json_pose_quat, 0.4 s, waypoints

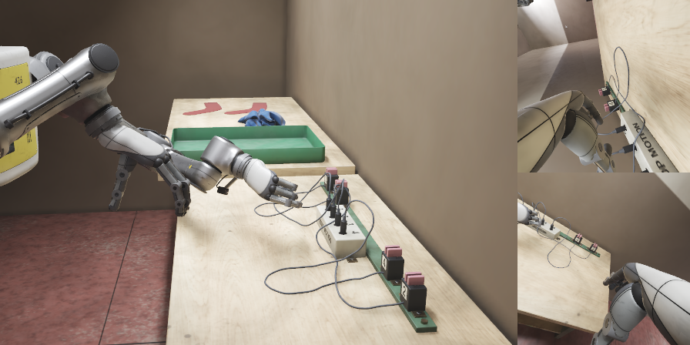R 510 -235 250, 0 0 -100, 100 0 0, 104, tips 9 -10 133, 25 112 135, 7 113 135, -11 113 131. L 745 184 119, 87 25 -42, -29 96 -3, 23, tips 15 -23 122, 17 -78 124, 7 -47 80, -11 -43 71. Base. Camera 832 -1175 599, -13 95 -29, 99 13 0
{"right": {"position": [0.510, -0.235, 0.250], "rotation": [0.001, -0.707, -0.707, 0.000], "gripper": 0.104, "thumb": [0.009, -0.010, 0.133], "index": [0.025, 0.112, 0.135], "middle": [0.007, 0.113, 0.135], "ring": [-0.011, 0.113, 0.131]}, "left": {"position": [0.745, 0.184, 0.119], "rotation": [0.532, -0.133, 0.833, 0.067], "gripper": 0.023, "thumb": [0.015, -0.023, 0.122], "index": [0.017, -0.078, 0.124], "middle": [0.007, -0.047, 0.080], "ring": [-0.011, -0.043, 0.071]}, "base": [0.000, 0.000, 0.000]}

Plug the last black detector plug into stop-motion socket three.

{"left": {"position": [0.708, 0.173, 0.151], "rotation": [0.531, -0.133, 0.834, 0.068], "ring": [-0.011, -0.043, 0.072]}}
